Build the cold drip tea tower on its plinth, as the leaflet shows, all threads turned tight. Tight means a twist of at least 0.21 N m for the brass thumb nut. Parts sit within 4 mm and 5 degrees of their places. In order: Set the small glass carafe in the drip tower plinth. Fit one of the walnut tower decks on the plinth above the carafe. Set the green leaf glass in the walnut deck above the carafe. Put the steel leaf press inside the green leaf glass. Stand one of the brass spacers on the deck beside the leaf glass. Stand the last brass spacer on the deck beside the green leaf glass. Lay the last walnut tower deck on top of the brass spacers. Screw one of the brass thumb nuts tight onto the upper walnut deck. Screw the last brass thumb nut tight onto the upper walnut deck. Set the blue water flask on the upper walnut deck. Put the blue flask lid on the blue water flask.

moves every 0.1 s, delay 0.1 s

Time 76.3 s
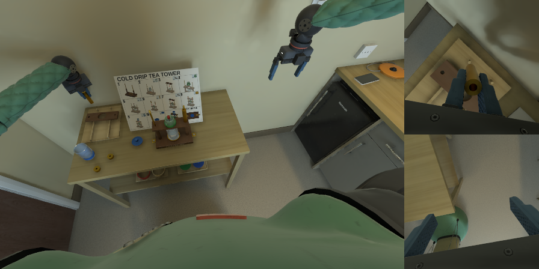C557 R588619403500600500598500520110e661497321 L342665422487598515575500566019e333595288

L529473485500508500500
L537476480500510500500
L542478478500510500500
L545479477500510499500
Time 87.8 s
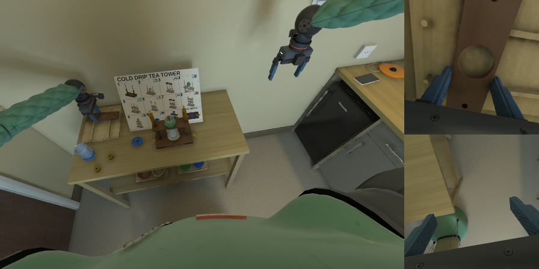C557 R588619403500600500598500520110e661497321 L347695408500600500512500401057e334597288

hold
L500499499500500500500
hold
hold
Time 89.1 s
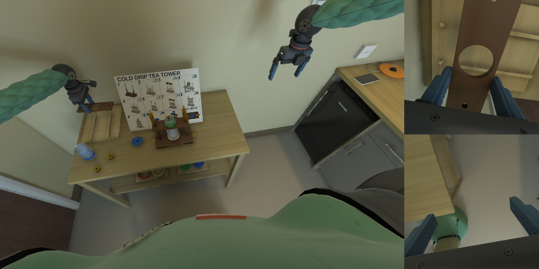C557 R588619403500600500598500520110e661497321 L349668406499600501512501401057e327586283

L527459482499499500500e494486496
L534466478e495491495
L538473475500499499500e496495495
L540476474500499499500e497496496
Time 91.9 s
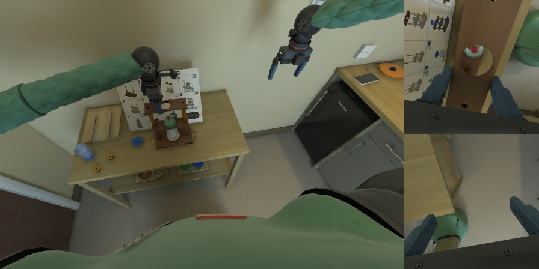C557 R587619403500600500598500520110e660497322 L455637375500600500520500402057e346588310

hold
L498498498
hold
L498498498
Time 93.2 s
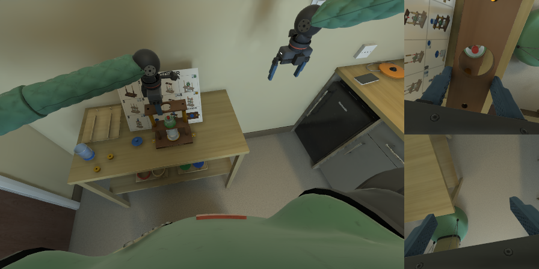C557 R587619403500600500598500520110e660497322 L455639374499600500520501402057e346589310

L499504499
L499504499
L499504499
L500504499
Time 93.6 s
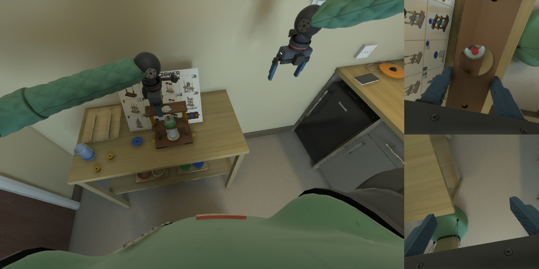C557 R587619403500600500598500520110e660497322 L455641374499600500520501402057e346590310

L500504498
L499504498
L499504499
L499505499
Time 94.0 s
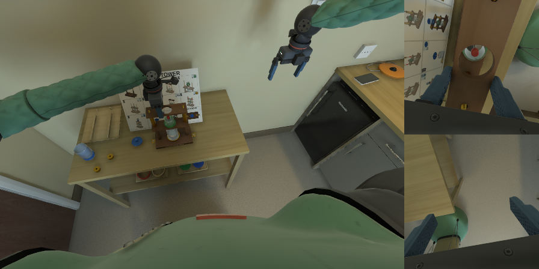C557 R587619403500600500598500520110e660497322 L455644374499600500520501402057e346591309

L499504499
L499502499
hold
hold
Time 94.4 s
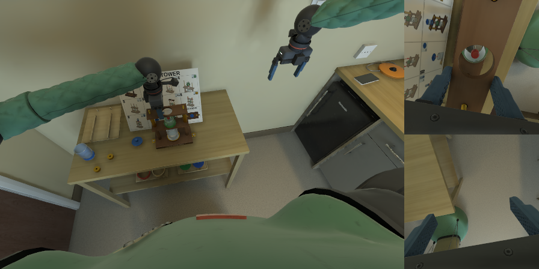C557 R587619403500600500598500520110e660497322 L455645374500600500520500402057e346592309

hold
hold
L499499499500500500516
hold
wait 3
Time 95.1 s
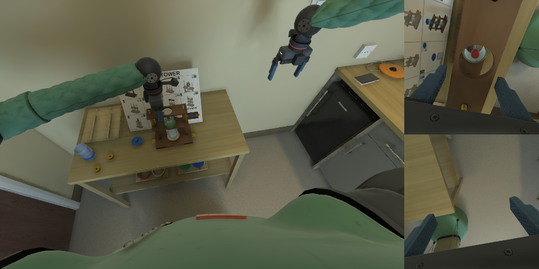C557 R587619403500600500598500520110e660497322 L455645374500600500520500402073e346592309

hold
L499488498
L498478498
L494477496500497500500
L487481493500493500500
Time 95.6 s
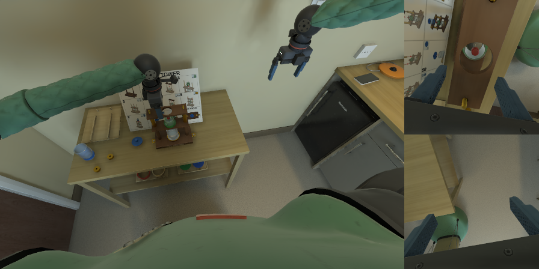C557 R587619403500600500598500520110e660497322 L454640374500600500521500402073e345589309

L475488489500487500500
L465495486500481500500e478496476
L457503482500476500500e474498468
L452510480500472500500e473502461
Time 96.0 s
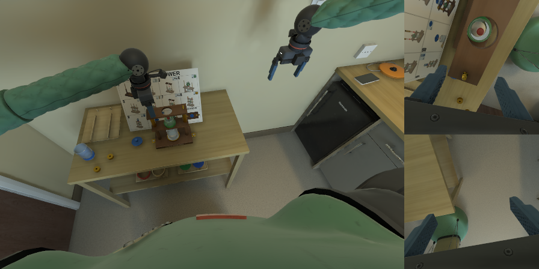C557 R587619403500600500598500520110e660497322 L442636369499600500543501410073e335587297

L455520481500470500500e477506461
L458528483500470500475
L462534485500472500500
L465536486500473500500
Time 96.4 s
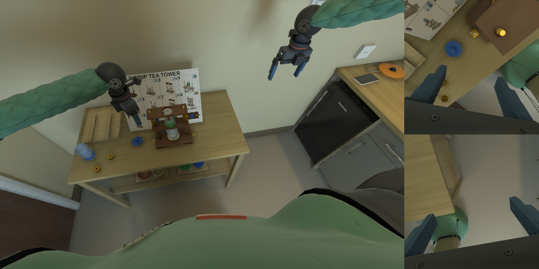C557 R588619403500600500598500520110e660497322 L423646362499600500578501437070e325590279

L464538485500472500500
L464537485500472500500
L463537485500472500500
L464537485501473500500
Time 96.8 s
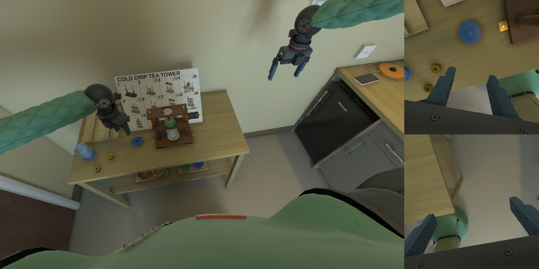C557 R588619403500600500598500520110e660497322 L407664356500600499597500476048e320593263

L465537485501473500500e493503475
L465537485500473500500
L465536486500473500500
L467534487500474500500
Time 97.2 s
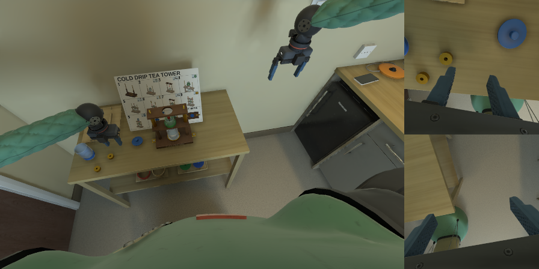C557 R588619404500600500598500520110e660497323 L392680350500600499598500518048e317594251

L474527489501480500500
L483518492501487500500
L491508496500493500500
hold
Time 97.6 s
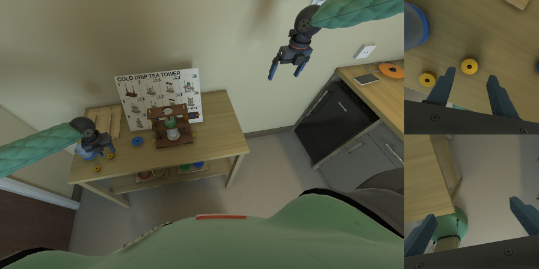C557 R588619404500600500598500520110e660497323 L382691346500600500590500544048e316595246

L501498499
hold
hold
hold
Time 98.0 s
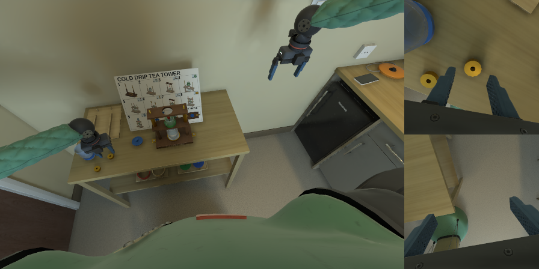C557 R588619404500600500598500520110e660497323 L382691346500600500590500544048e316595245

hold
L501499500
hold
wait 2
L500508500
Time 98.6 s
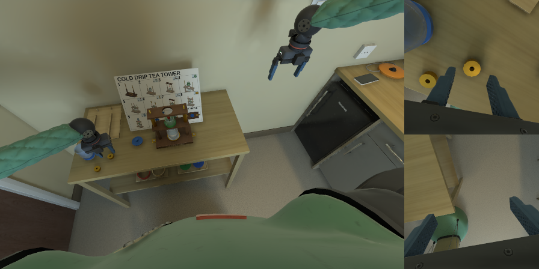C557 R588619404500600500598500520110e660497323 L382691346500600500590500544048e316595246

L501517500501499501500
L501517500
L500514499500500500500
L500508499
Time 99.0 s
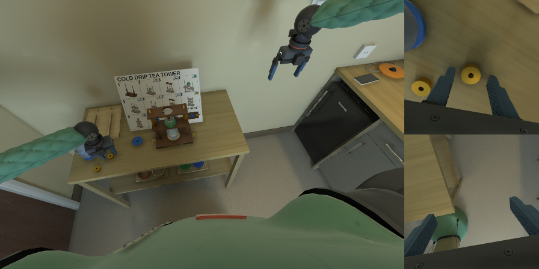C557 R588619404500600500598500520110e660497323 L382699346499600500590501545048e318599247

L500503499
hold
hold
L500499499500500500460
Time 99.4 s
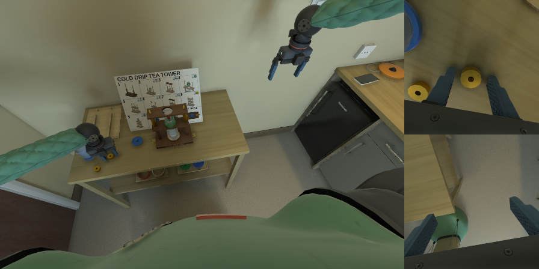C557 R588619404500600500598500520110e660497323 L383700346500600500590500544048e318599247

L500499499500500500460
L500499499500500500460
hold
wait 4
L500487499
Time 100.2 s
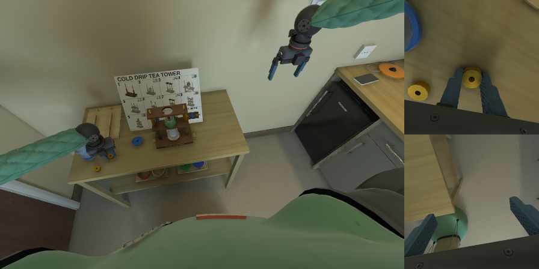C557 R588619404500600500598500520110e660497323 L383700346500600500590500544027e318599247

L500474499e496489502
L500463499
L501456500
L505455501
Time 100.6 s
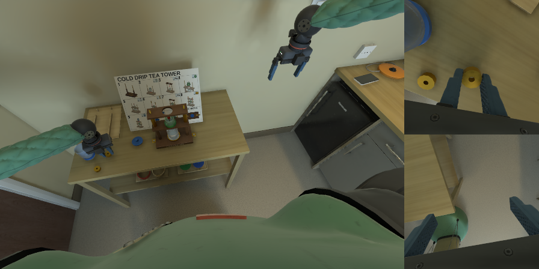C557 R588619403500600500598500520110e660497323 L383688346499600500590500544027e316593245

L511455503500501500500
L521458506500504500500
L530459510500506500500e505500525
L536461512500507500500e508503532
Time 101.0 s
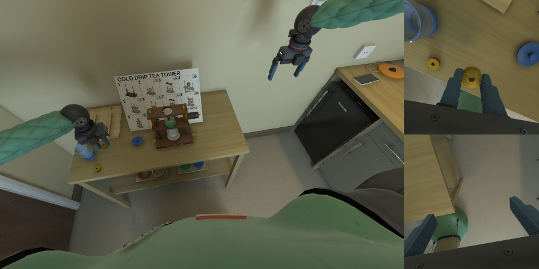C557 R588619404500600500598500520110e660497323 L389669349500600500591500541027e315590250

L540461513500507500500e511505536
L540462512500507500500
L539463512500507500500
L539464512500507500500
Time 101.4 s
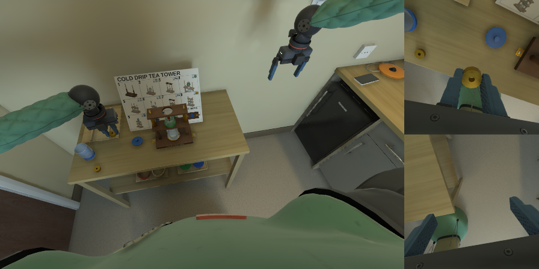C557 R588619403500600500598500520110e660497322 L406652354499600500595500531027e320591265

L540465512500507500500
L542467513500507500500
L544471514500507499500e525502548
L546476515500507499500
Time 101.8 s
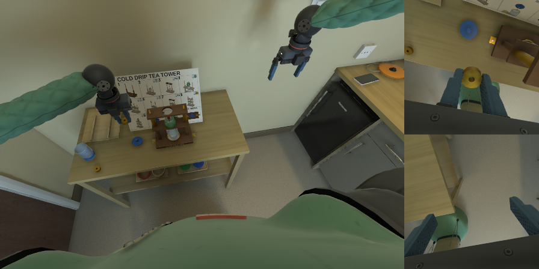C557 R588619403500600500598500520110e660497322 L425638361499600500598501520027e329592284

L547480516500507500500
L550485516500507500500
L551490516500507500500
L550494515501507500500
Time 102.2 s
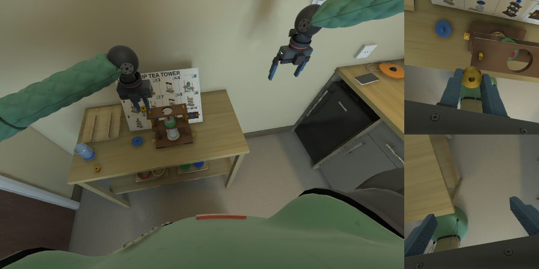C557 R588619403500600500598500520110e660497322 L447630368499600500600501509027e343595304

L550496516501507499500e541504540
L550498516500507499500e542501539
L547499515500507500500e542503535
L537503511501506500500e534506525
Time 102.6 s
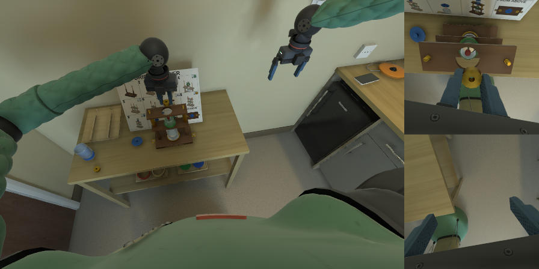C557 R587619403500600500598500520110e660497322 L469630376499600500600501498027e361596320

L525506507501504499500
L514512503
L505514501
L501510499
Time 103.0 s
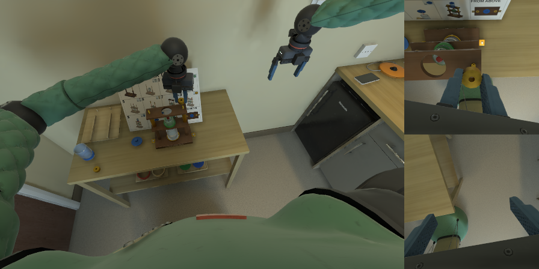C557 R587619403500600500598500520110e659496321 L479634379500600500600500493027e367599324

hold
hold
hold
L499498499
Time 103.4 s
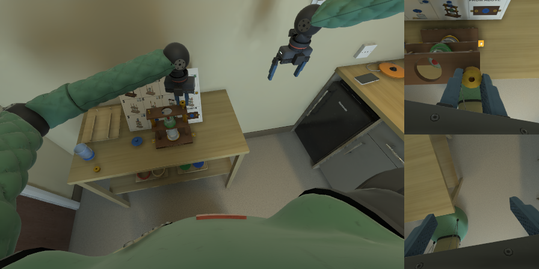C557 R587619403500600500598500520110e659497322 L479636379500600500600500494027e367599324

hold
L497498499
hold
hold
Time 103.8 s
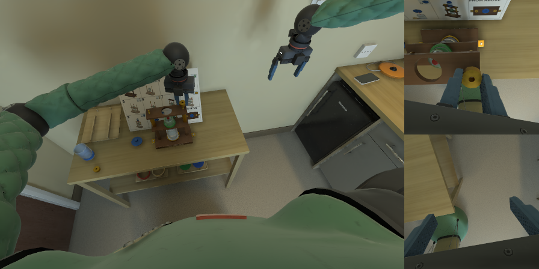C557 R587619403500600500598500520110e659496322 L479636379500600500600500494027e367599323

hold
hold
L500500498500500501500
L500502498
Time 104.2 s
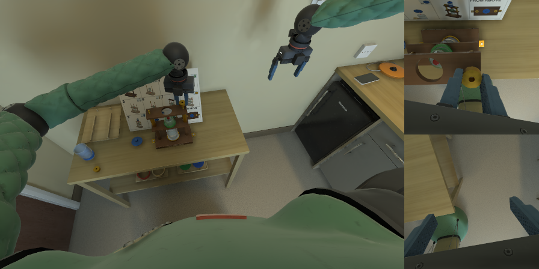C557 R587619403500600500598500520110e659496322 L479636379499600500600501494027e367599324

L500504499
L499505499
L499504498
L499504498
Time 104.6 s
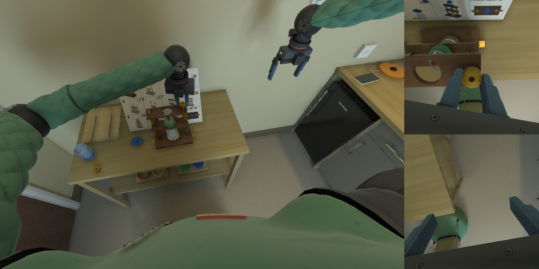C557 R587619403500600500598500520110e659496322 L479638379499600500600501494027e367600323

L499505499
L499504499
L499503499
hold
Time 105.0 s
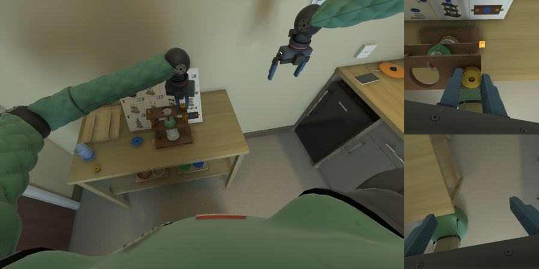C557 R587619403500600500598500520110e659496322 L479641379499600500600501493027e367602323

L499498499
hold
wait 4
L498498499500515500500
L498499499500532500500
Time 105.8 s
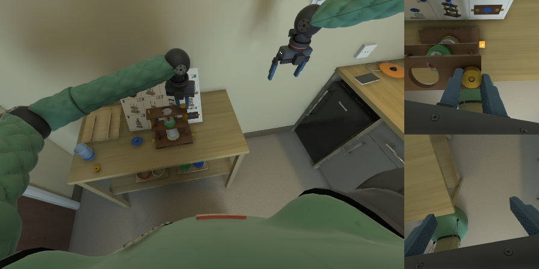C557 R587619403500600500598500520110e659496322 L479641379499600500599501485027e367601323

L498499499500542500500
L498499499500548500500
L498499499500549500500
L499499499500549501500e500482508
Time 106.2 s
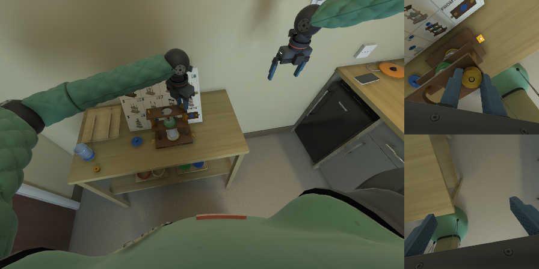C557 R587619403500600500598500520110e659496322 L479641379500600500567500425027e365595325

L499499499500549501500
L499499499500551500500
L499499499500551500500
L499499499500550500500
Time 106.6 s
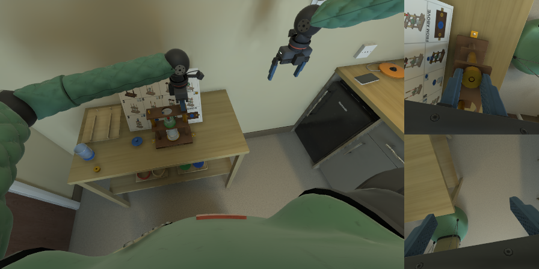C557 R587619403500600500598500520110e659497322 L479641379500600500498500400027e364588326

L499499499500550500500e501486506
L499499499501551500500
L499499499501550500500
L499499499500549500500
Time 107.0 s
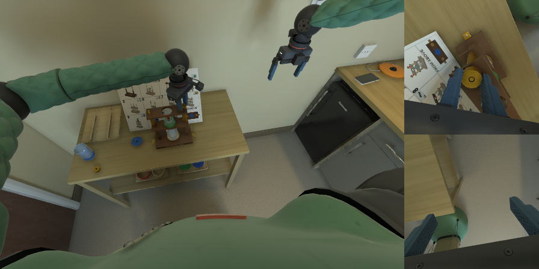C557 R587619403500600500598500520110e659497322 L479641379501600500430501429027e363582328

L499499499500550500500e503487506
L499499499501550500500
L499499498501550500500
L499499498500549500500
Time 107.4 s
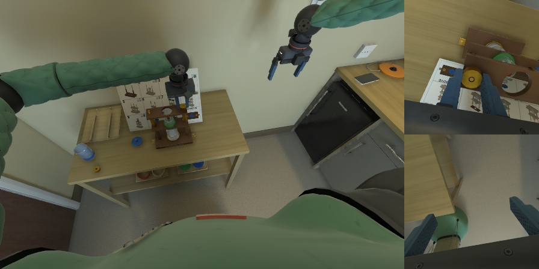C557 R587619403500600500598500520110e659497322 L479641379501600500400501495027e363576329

L499499498500550500500e503489505
L499499498500549500500
L499499498500546500500
L499499498500538500500
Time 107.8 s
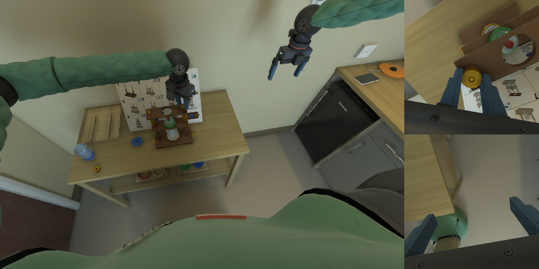C557 R587619403500600500598500520110e659496322 L479641379501600500423501564027e363571330

L499499498500522500500
L499499498500507500500
hold
L499499498500500500500
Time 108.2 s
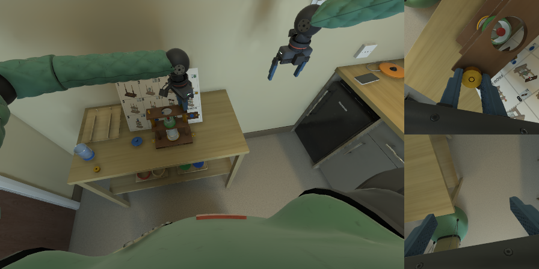C557 R587619403500600500598500520110e659496321 L479641379500600499437501578027e363570331

L499499498500500500510
L499499498500499500500
L499499498500495500500
L499499499500481500500
L499498499500464500500e504508501
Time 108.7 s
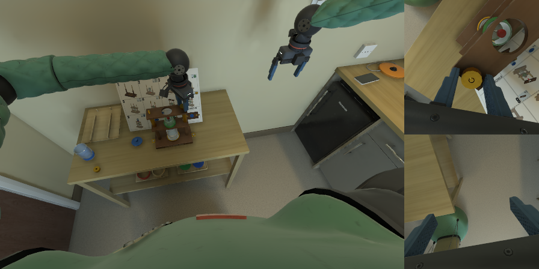C557 R587619403500600500598500520110e659496321 L479641379500600499428501569037e363571330

L500498499500453500500
L500499499500450500500
L499499499500448500500e504512500
L499499499500447500500
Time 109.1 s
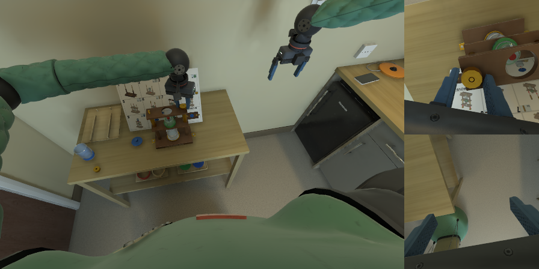C557 R587619403500600500598500520110e659496321 L479641379501600500400501502037e363575329

L499499498500448500500
L499498498500448500500
L499499499500447500500
L499499500500448500500e506513500
